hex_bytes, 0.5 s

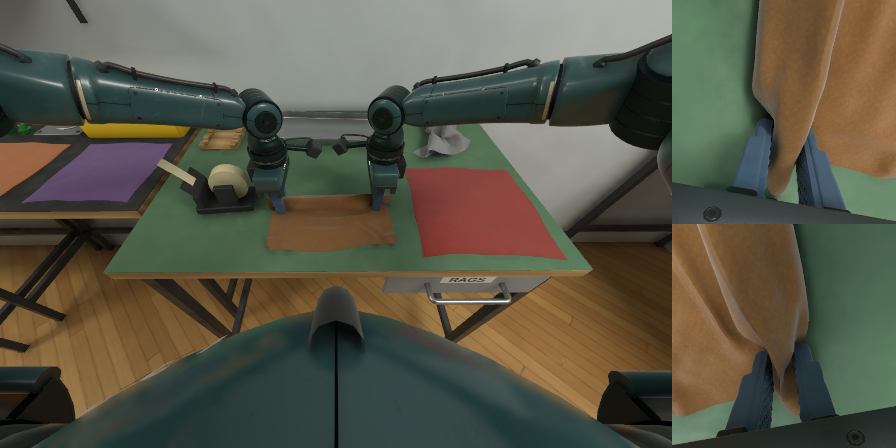R 92 391 397, 1 100 0, 0 0 100, 18. L -124 391 386, 0 100 1, -1 1 -100, 20. Base. Head 0 50. Camera 1226, 0 77 64, 100 0 0

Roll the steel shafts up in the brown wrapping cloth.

8037CF7FF8137FD7FFEFE7F6842805800800800EE1800800800800800
